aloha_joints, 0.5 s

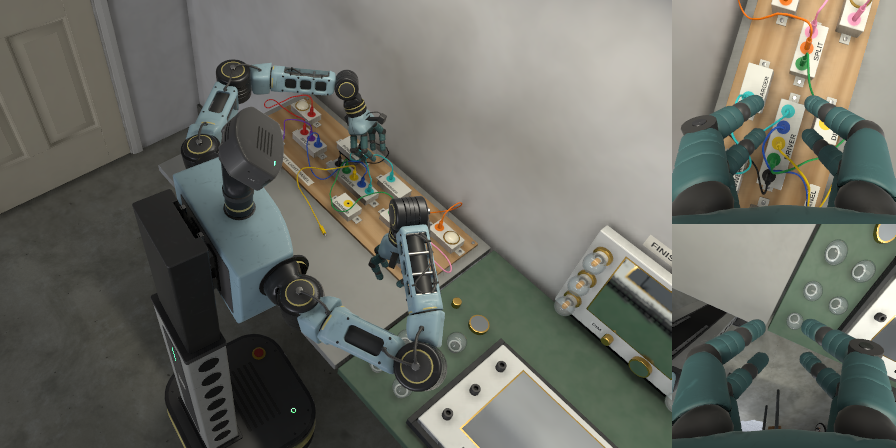R joints 100 71 -67 133 115 -111 122, 317 -237 301, 0 0 -100, 58 -82 0, 31, tips 19 -24 131, 19 24 131, -19 24 131, -19 -24 131. L joints 96 53 -95 88 110 -64 55, 569 186 195, 20 -46 -87, -92 -40 0, 36, tips 19 26 131, 19 -26 131, -19 -27 131, -19 26 131. Torso joints 684. Base. Camera -298 -793 1500, 38 49 -79, 84 -54 7
[1.667, 0.926, -1.656, 1.543, 1.917, -1.122, 0.957, 0.32, 0.019, 0.026, 0.131, 0.019, -0.026, 0.131, -0.019, -0.027, 0.131, -0.019, 0.026, 0.131, 1.745, 1.231, -1.171, 2.313, 2.015, -1.932, 2.129, 0.28, 0.019, -0.024, 0.131, 0.019, 0.024, 0.131, -0.019, 0.024, 0.131, -0.019, -0.024, 0.131, 0.684, 0.000, 0.000, 0.000]

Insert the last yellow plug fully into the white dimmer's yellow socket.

[1.457, 1.185, -1.547, 1.817, 2.156, -1.028, 0.530, 0.32, 0.019, 0.027, 0.131, 0.019, -0.026, 0.131, -0.019, -0.027, 0.131, -0.019, 0.027, 0.131, 1.745, 1.230, -1.171, 2.313, 2.014, -1.932, 2.130, 0.28, 0.019, -0.024, 0.131, 0.019, 0.024, 0.131, -0.019, 0.024, 0.132, -0.019, -0.024, 0.131, 0.684, 0.000, 0.000, 0.000]
